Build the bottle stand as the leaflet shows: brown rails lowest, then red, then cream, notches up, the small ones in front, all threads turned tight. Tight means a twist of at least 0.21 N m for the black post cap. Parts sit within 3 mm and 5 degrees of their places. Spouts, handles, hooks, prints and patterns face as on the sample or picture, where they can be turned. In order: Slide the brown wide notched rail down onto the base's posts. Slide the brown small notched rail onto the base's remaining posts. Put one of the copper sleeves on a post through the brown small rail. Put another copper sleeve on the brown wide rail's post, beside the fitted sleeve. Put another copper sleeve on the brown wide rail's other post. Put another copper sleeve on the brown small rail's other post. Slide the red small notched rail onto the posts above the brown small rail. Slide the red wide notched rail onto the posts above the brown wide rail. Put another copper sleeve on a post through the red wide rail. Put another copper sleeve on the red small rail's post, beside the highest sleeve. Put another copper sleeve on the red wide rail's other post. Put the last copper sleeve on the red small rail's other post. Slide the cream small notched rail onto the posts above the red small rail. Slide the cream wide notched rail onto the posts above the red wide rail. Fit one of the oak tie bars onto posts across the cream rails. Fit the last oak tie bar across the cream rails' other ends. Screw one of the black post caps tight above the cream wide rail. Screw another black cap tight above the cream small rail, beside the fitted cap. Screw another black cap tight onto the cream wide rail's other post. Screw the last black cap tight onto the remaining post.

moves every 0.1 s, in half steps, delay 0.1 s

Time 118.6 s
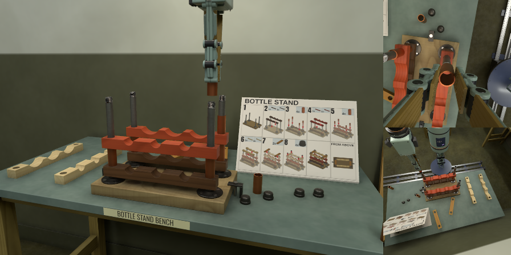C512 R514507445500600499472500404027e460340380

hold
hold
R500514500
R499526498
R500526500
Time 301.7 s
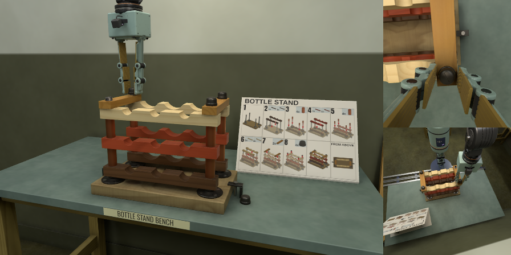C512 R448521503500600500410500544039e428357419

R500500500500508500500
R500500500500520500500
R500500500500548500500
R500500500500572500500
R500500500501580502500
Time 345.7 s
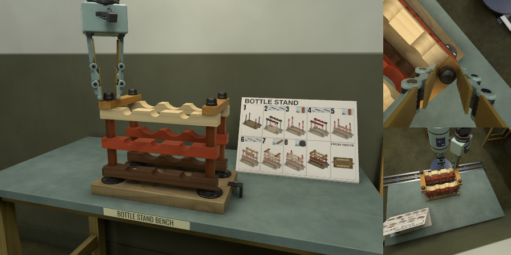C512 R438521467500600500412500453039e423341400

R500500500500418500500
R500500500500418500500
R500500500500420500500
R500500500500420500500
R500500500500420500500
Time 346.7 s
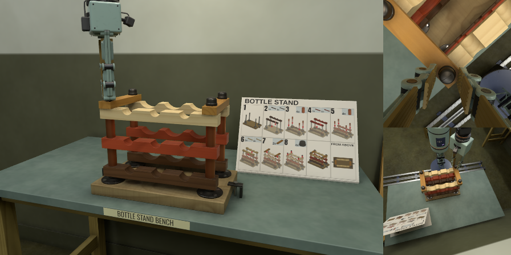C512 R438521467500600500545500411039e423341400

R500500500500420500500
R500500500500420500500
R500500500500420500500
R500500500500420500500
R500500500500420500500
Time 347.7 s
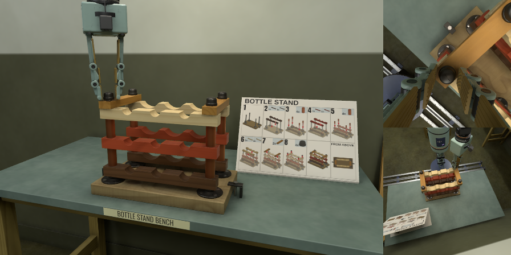C512 R438521467500600500586500550039e423341400

R500500500500420500500
R500500500500420500500
R500500500500420500500
R500500500500420500500
R500500500500420500500
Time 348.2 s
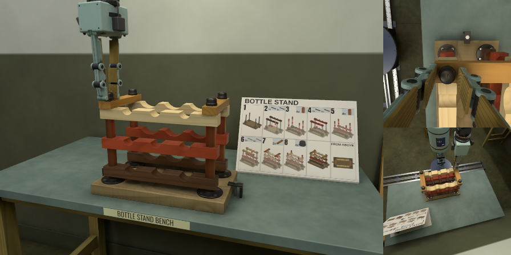C512 R438521467500600500527500596039e423341400

R500500500500420500500
R500500500500418500500
R500500500500420500500
R500500500500420500500
R500500500501420502500
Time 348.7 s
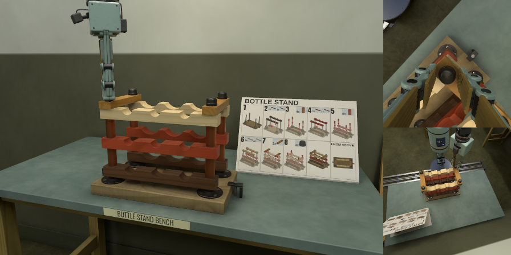C512 R438521467500600499452501588039e423341400

R500500500501420502500
R502500499500420500481
R500500500500444500500
hold
R500500500500502500500
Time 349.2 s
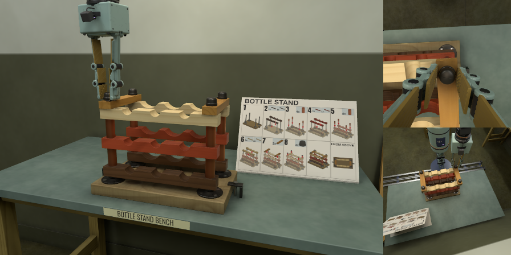C512 R438521467500600500410500543031e423341400

R500500500500512500500
R500500500500534500500
R500500500500562500500
R500500500500576500500
R500500500500580500500
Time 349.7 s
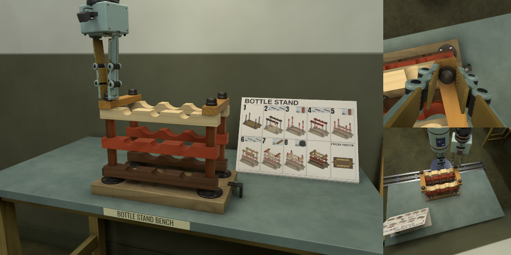C512 R438521467500600500424500564030e423341400

R500500500500580500500
R500500500500580500500
R500500500500580500500
R500500500500580500500
R500500500500580500500
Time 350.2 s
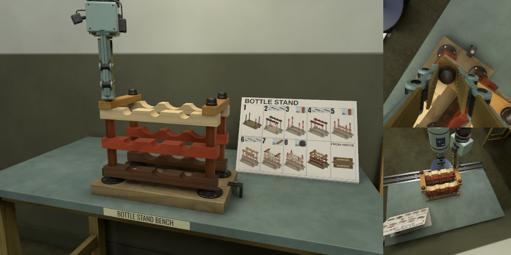C512 R437521467500600500490500599030e423341400

R502500499500580500500
R502500499500580500500
R502500499500580500500
R500500500500580500500
R500500500500580500500
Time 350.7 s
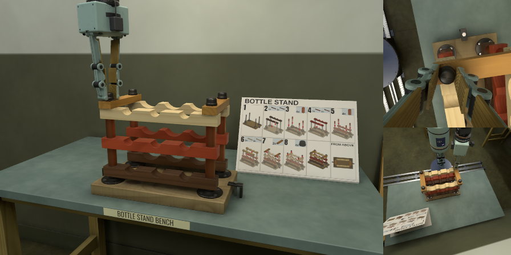C512 R438521467500600500562500579030e423341400

R502500499500580500500
R502500499500580500500
R502500499500580500500
R499500498498580501500
R499500498498580501500
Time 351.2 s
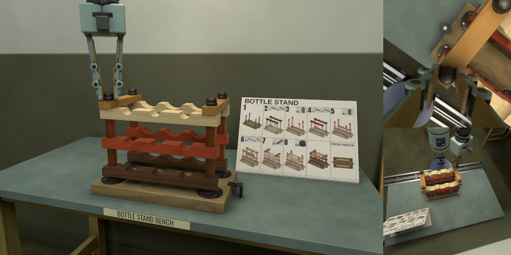C512 R438522467500600500599500514030e423341400

R500500497500580500500
R500500497500580500500
R500500497500580500500
R499500498498580501500
R499500498498580501500
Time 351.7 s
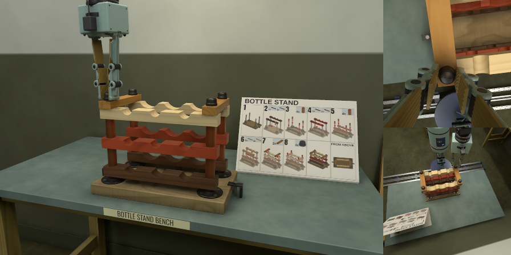C512 R438522467500600500581500441030e422341400

R499500498498580501500
R499500498500580500500
R499500498500580500500
R499500498500580500500
R499500498501578502500
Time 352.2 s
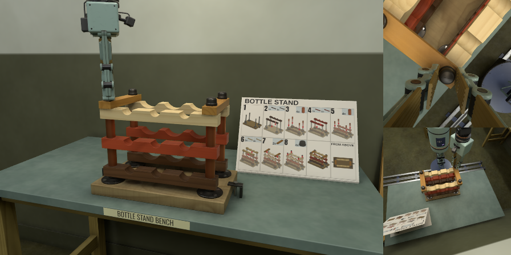C512 R438522467501600500518500402030e422341400

R499500498501578502500
R500500500500580500500
R500500500500582500500
R500500500500580500500
R500500500501580502500
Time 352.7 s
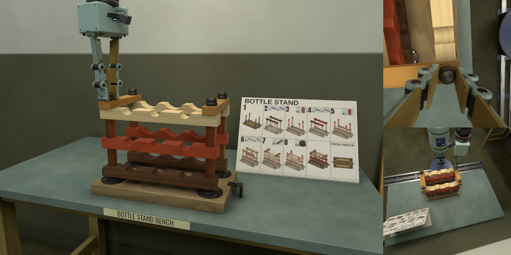C512 R438522467501600500445500417030e422341400

R500500500500580500500
R500500500500580500500
R500500500500580500500
R500500500500576500500
R500500500500550500500
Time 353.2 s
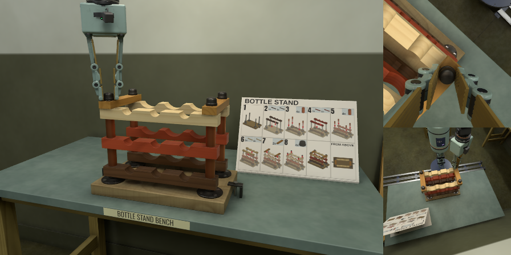C512 R438522467500600500402500478030e423341400

hold
hold
hold
R500500500500500500510
R500500500500500500508
hold
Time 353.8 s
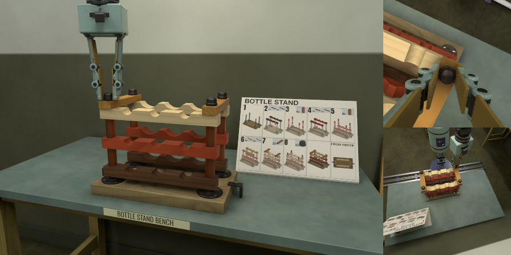C512 R438522467500600500400500500030e423341400

hold
R500500500500484500500
R500500500500452500500
R500500500500428500500
R500500500500420500500
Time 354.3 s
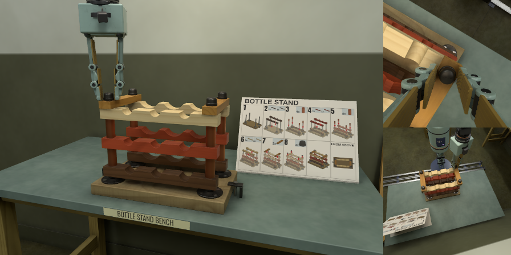C512 R438522467500600500403500477039e423341400

R500500500500418500500
R500500500500418500500
R500500500500420500500
R500500500500420500500
R500500500500420500500
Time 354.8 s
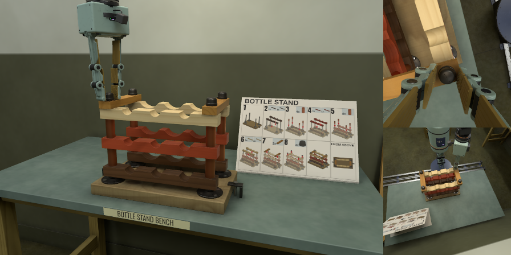C512 R438522467500600500441500419039e423341400

R500500500500420500500
R500500500498418501500
R500500500498418501500
R500500500500420500500
R500500500500420500500
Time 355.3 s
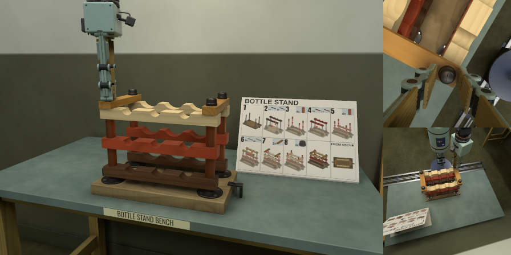C512 R438522467500600500514500401039e423341400

R500500500500420500500
R500500500500420500500
R500498500500420500500
R500500500500420500500
R500500500500420500500
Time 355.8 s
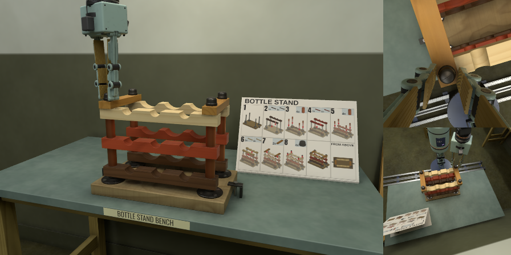C512 R438522467500600500579500439039e423341400

R500500500500418500500
R500500500500418500500
R500500500500420500500
R500500500500420500500
R500500500500420500500
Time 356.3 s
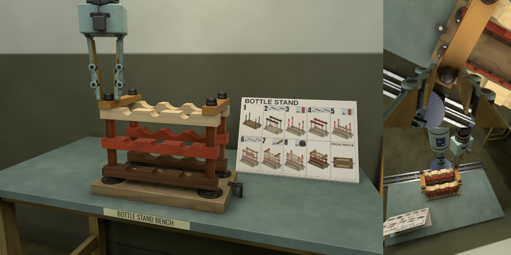C512 R438522467500600500599500512039e423341400

R500500500500420500500
R500500500500420500500
R500500500500420500500
R500500500500418500500
R500500500500418500500
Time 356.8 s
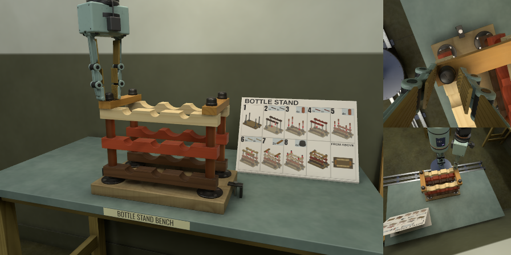C512 R438522467500600500563500578039e423341400

R502500499500420500500
R500500500500420500500
R500500500500420500500
R500500500500420500500
R500500500500420500500
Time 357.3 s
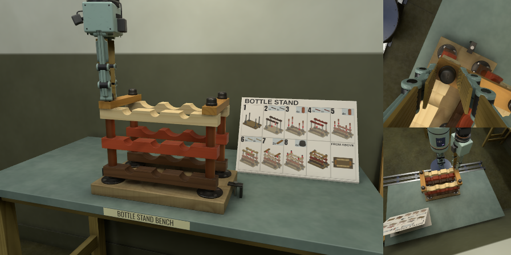C512 R438522467500600500490500600039e423341400

R500500500500418500500
R500500500500418500500
R500500500500420500500
R499500498500420500481
R500500500500442500500
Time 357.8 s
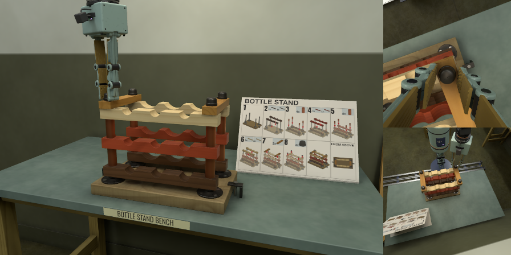C512 R438522467500600500423500564039e423341400

R501500502500476500500
R500500500500500500500
R500500500500512500500
R500500500500532500500
R500500500500560500500
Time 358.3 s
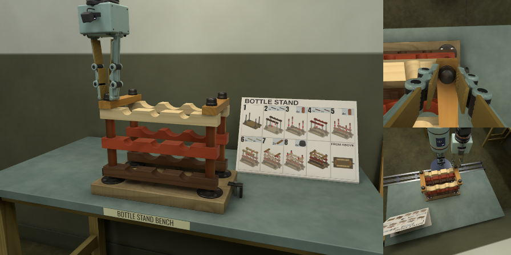C512 R438522467500600500411500545031e423341400

R500500500500576500500
R500500500500580500500
R500500500500582500500
R500500500500582500500
R500500500500580500500
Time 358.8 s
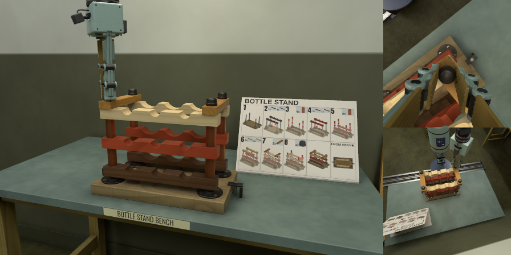C512 R438522467500600500459500591030e423341400

R500500500500580500500
R500500500500582500500
R500500500500582500500
R500500500500582500500
R500500500500580500500
